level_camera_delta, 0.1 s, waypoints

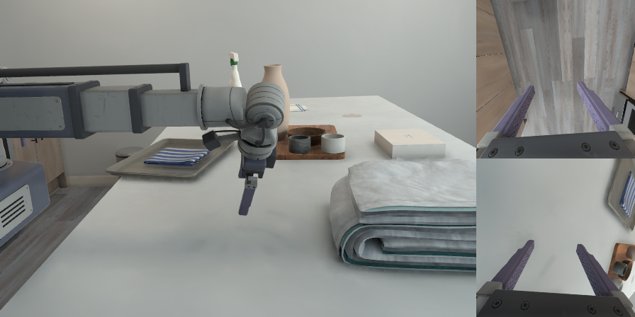R -2 313 852, -17 81 56, 2 -57 82, 80. L -825 357 1553, 0 100 0, -100 0 4, 80. Camera 377, -1 28 96, 100 4 0

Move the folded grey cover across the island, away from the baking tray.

done
